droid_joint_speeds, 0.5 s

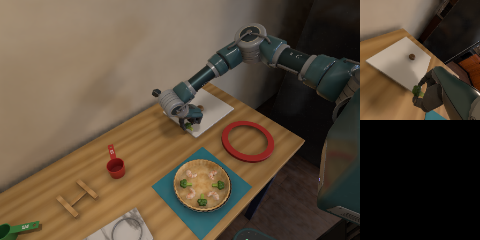R joints 90 26 -119 83 -96 97 -14, 534 -186 889, 0 0 -100, -32 -95 0, 17, tips 15 24 124, 15 67 125, 7 45 63, -10 42 57, -22 42 52. Torso joints 745. Base. Camera 262 422 1603, 32 -62 -72, -89 -46 0

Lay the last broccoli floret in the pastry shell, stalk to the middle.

[-0.11, -0.12, 0.18, 0.07, 0.40, 0.13, 0.84, 0.99, 0.000, -0.004, 0.001, -0.001, 0.005, 0.001, 0.000, 0.002, 0.000, 0.000, 0.002, -0.001, -0.001, 0.000, -0.002, 0.000, 0.000, 0.000, 0.000]
